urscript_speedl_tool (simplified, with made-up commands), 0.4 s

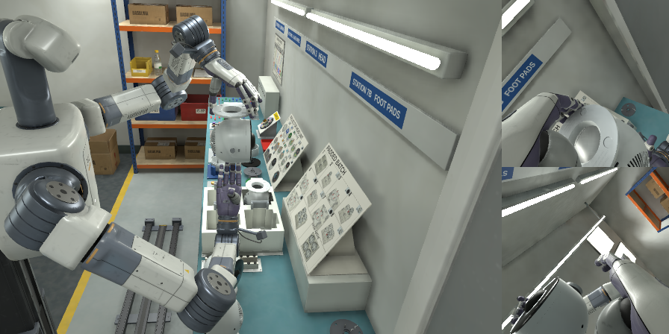R -32 487 895, -5 -99 -9, 5 -9 99, 96, tips 16 -37 105, 21 130 107, 4 131 108, -12 131 104, -31 125 83. L -41 308 889, 8 100 -3, -92 8 37, 96, tips 13 8 123, 22 -110 122, 4 -106 125, -13 -102 121, -28 -114 95. Base. Camera 929, 2 47 88, 100 -4 0

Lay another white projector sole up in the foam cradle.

right: speedl(in_tool([-0.001, 0.001, -0.002, 0.00, 0.00, 0.00]), a=5)
right: rq_move(0)
right: set_thumb([-0.001, 0.002, 0.002])
right: set_index([0.000, 0.000, 0.000])
right: set_middle([0.000, 0.000, 0.000])
right: set_ring([0.000, 0.000, 0.000])
right: set_little([0.000, 0.000, 0.000])
left: speedl(in_tool([-0.223, -0.014, -0.015, -0.03, -0.01, -0.05]), a=5)
left: rq_move(27)
left: set_thumb([0.000, 0.000, 0.000])
left: set_index([0.000, 0.000, 0.000])
left: set_middle([0.000, 0.000, 0.000])
left: set_ring([0.000, 0.000, 0.000])
left: set_little([0.000, 0.000, 0.000])
set_base([0.000, 0.000, 0.000])
